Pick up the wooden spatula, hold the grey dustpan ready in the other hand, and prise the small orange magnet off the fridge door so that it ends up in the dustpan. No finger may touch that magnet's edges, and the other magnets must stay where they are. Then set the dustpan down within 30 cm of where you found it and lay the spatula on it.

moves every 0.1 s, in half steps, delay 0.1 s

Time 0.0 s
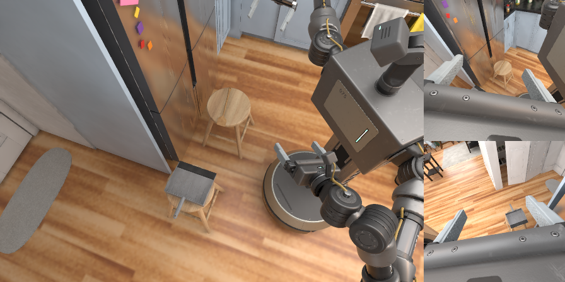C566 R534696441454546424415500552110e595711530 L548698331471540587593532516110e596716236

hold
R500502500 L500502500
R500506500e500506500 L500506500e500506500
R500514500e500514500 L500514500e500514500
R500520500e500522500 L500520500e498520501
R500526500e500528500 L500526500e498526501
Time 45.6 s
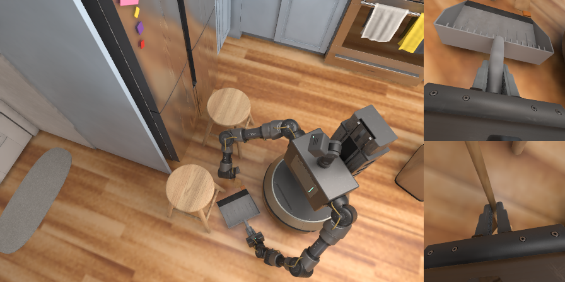C566 R513999423511593535595480524010e504927443 L537999323465556575591500542022e598947259

R500506497 L500498507
R496506508 L503492500
R497504520 L505488497
R500500527 L506488491501502502500
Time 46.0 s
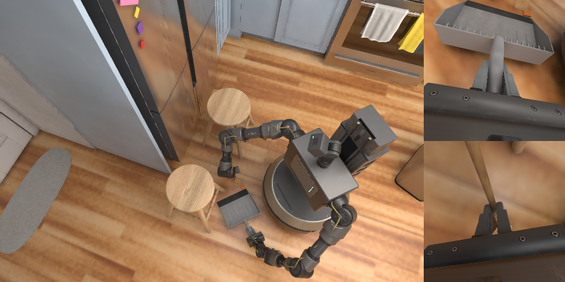C566 R512999424512594532595480524010e504927445 L537999323465557575591500542022e598946258

R512500523 L505490497501508502500
R523500518 L503494505503514500500
R527500513 L501498509504512502500
R525500507 L501504504502508503500
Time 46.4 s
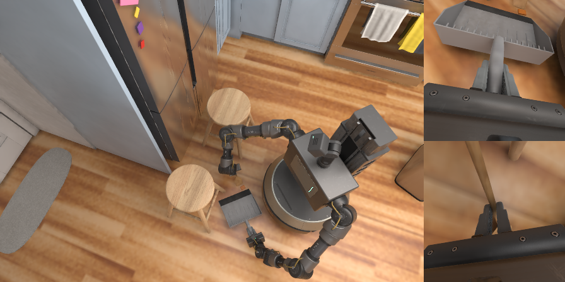C566 R515999428512594532595480524010e505927450 L538999322470557577593500536022e597944257

R519500499500502500500 L500508503
R511500492 L500506503
R506500488 L501506502
R505500487 L500506500
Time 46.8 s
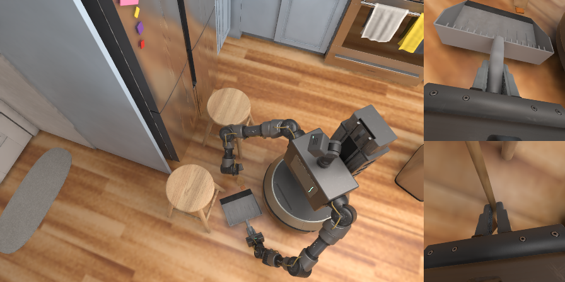C566 R519999428512594532595480523010e506928451 L538999323471556577594501534022e596945259

R506500488502502499500 L499504498500500500500
R506500488
R505500487
R505500487
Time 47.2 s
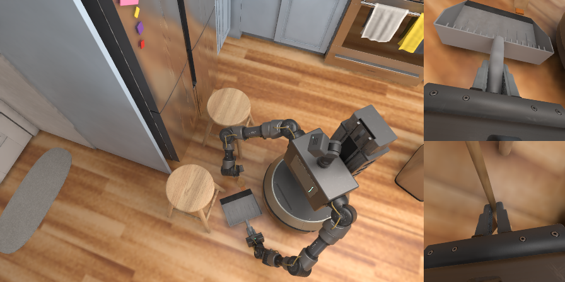C566 R520999425513594532595479522010e506929448 L538999323472556578594500534022e596946260

R506500488
R506502488498502501500
R505502489
hold
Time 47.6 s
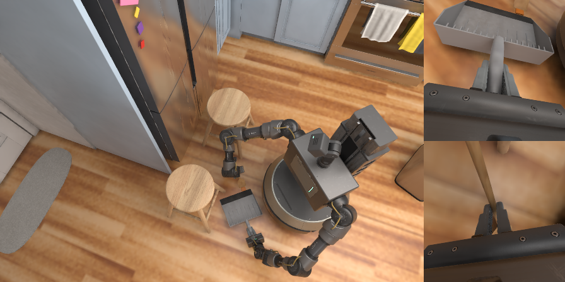C566 R521999424512593533596480521010e506929446 L538999322472556578594500534022e596946260

R503504490
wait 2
R501500492e497494495
R501496492
R503492490
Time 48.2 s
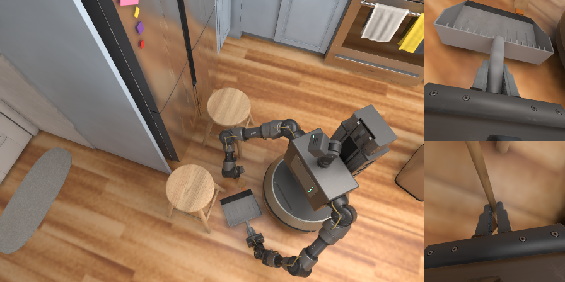C566 R521999424512593533596480521010e505929446 L538999322472556578594500534022e596946260

R504490492497500500500
R503490493
R503488493e493486497
R503488493e490482493
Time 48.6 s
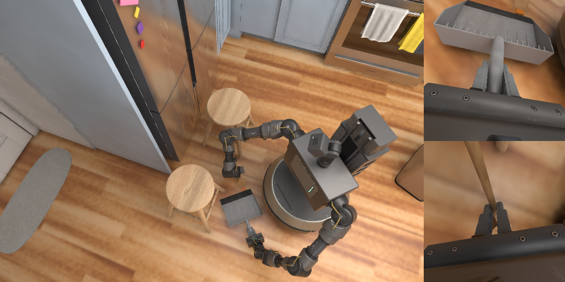C566 R521999423512594533596480521010e505928445 L538999322472556578594500534022e596946260

R503488493e491482491
R503490493e494488495
R503490493
R505492494
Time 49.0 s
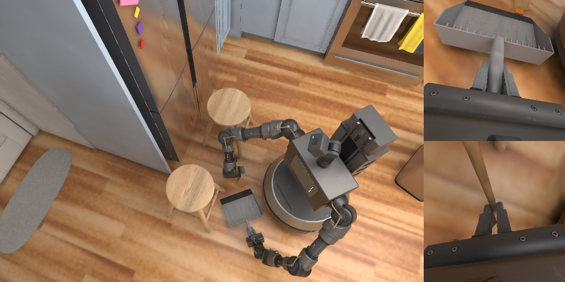C566 R521999421512594532596480521010e503925443 L538999323472556578594500534022e596946260

R505492494
hold
R500498497
hold
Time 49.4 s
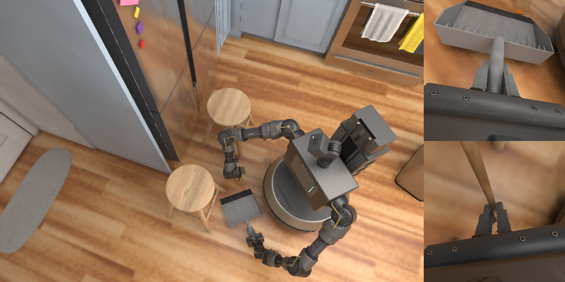C566 R522999421512594533596480521010e503924443 L538999323472556578594500534022e596946260

hold
R498506504
R497512510
R494518516499498498500
